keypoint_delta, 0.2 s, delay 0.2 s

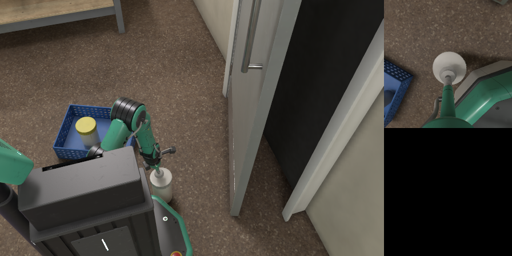R -127 1444 822, 7 98 16, 47 11 -88, 40. Camera 1684, 1 80 60, 100 -2 0

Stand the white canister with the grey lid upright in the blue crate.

R501512502
